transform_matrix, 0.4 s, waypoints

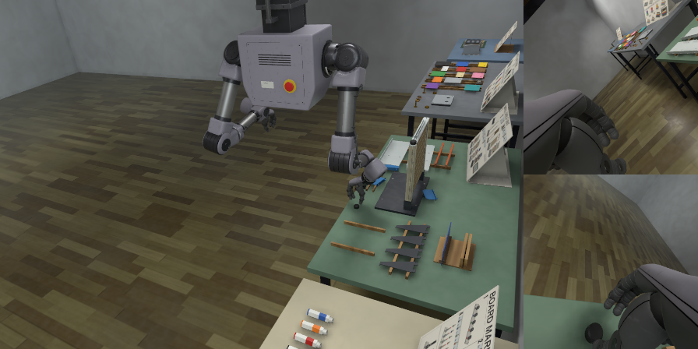R 246 -181 35, 0 0 -100, 50 87 0, 41, tips 15 19 124, 23 75 125, 5 75 125, -11 40 66, -27 37 59. L 350 306 295, 26 10 -96, -96 12 -24, 25, tips 15 -27 124, 22 -67 125, 5 -66 125, -11 -40 66, -27 -38 59. Base. Camera -1293 -675 1095, 73 47 -49, 49 -87 -10
right matrix: -0.865 0.501 0.002 0.246 0.501 0.865 -0.005 -0.181 -0.004 -0.003 -1.000 0.035; gripper: 0.041; thumb: 0.015 0.019 0.124; index: 0.023 0.075 0.125; middle: 0.005 0.075 0.125; ring: -0.011 0.040 0.066; little: -0.027 0.037 0.059
left matrix: -0.088 -0.963 0.256 0.350 -0.988 0.117 0.103 0.306 -0.130 -0.244 -0.961 0.295; gripper: 0.025; thumb: 0.015 -0.027 0.124; index: 0.022 -0.067 0.125; middle: 0.005 -0.066 0.125; ring: -0.011 -0.040 0.066; little: -0.027 -0.038 0.059
base: 0.000 0.000 0.000

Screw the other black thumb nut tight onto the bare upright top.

right matrix: -0.867 0.498 -0.002 0.244 0.498 0.867 0.001 -0.182 0.002 -0.001 -1.000 0.004; index: 0.022 0.074 0.125; ring: -0.012 0.040 0.066; little: -0.027 0.038 0.059
base: 0.000 0.000 -0.001
